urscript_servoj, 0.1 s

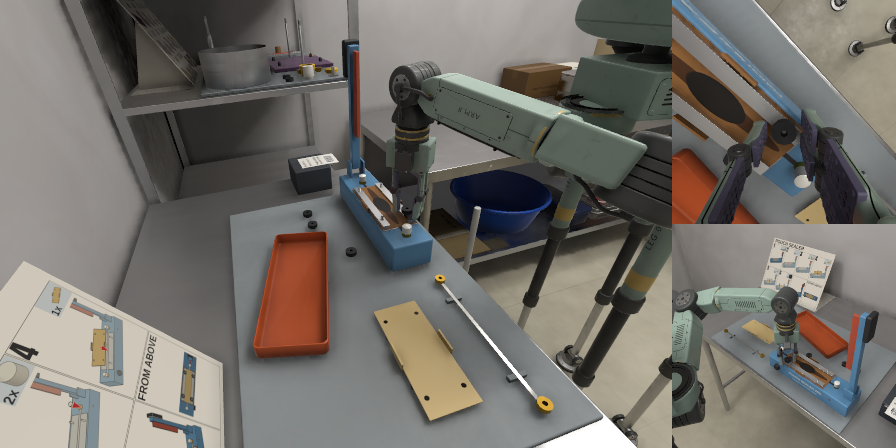R joints -71 104 70 120 68 100 67, 605 53 908, 0 0 -100, -86 50 0, 34. Torso joints 562. Base. Camera 749 674 1281, 2 -84 -55, -100 2 -6
servoj([-1.2412, 1.8180, 1.2185, 2.0982, 1.1781, 1.7380, 1.1626])
rq_move(183)
set_torso([0.562])
set_base([0.000, 0.000, 0.0000])

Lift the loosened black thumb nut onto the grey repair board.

servoj([-1.2397, 1.8115, 1.2155, 2.0986, 1.1813, 1.7423, 1.6404])
